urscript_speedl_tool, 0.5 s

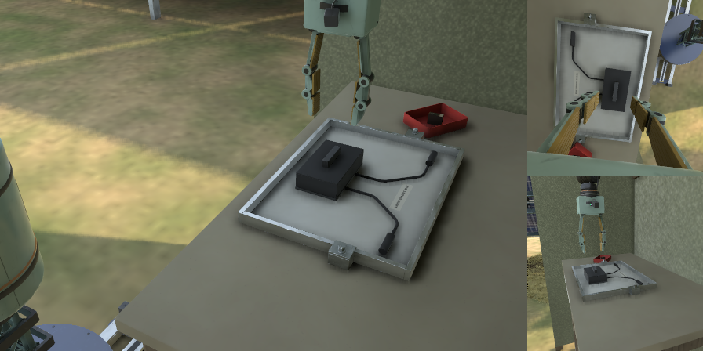R 139 466 940, 0 100 0, -87 0 49, 80. Base. Camera 635, -1 56 83, 100 1 0

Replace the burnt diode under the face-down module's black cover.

halt
